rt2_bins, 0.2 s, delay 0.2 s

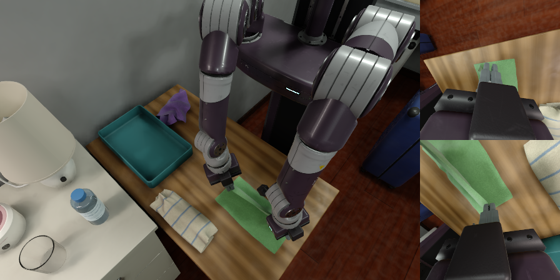R 409 64 70, -14 21 -97, 84 -49 -22, 2. L 406 281 63, -15 21 -97, 89 -40 -22, 6. Base. Camera 706 275 790, -43 -42 -80, -68 73 -2

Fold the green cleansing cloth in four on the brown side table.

0 137 128 117 123 135 114 250 138 128 119 123 136 118 247 128 128 128
